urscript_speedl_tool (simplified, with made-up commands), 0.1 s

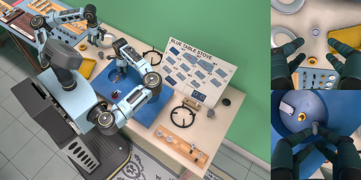R -108 1037 795, 0 100 0, 10 0 99, 10, tips 19 -14 131, 19 12 132, -19 8 131, -19 -8 131. L -277 955 971, 0 100 0, -48 -1 -88, 45, tips 19 31 131, 19 -30 131, -19 -30 131, -19 30 131. Base. Camera 1120, -3 85 53, 100 3 0

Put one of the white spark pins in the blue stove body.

right: speedl(in_tool([-0.100, -0.040, -0.071, 0.00, 0.00, 0.00]), a=5)
right: rq_move(176)
right: set_thumb([0.000, -0.049, -0.010])
right: set_index([0.000, 0.038, -0.002])
right: set_middle([0.000, 0.051, -0.001])
right: set_ring([0.000, -0.056, -0.001])
left: speedl(in_tool([-0.003, 0.000, 0.001, 0.00, 0.00, 0.00]), a=5)
left: rq_move(152)
left: set_thumb([0.000, 0.000, 0.000])
left: set_index([0.000, 0.000, 0.000])
left: set_middle([0.000, 0.000, 0.000])
left: set_ring([0.000, 0.000, 0.000])
set_base([0.000, 0.000, 0.00])
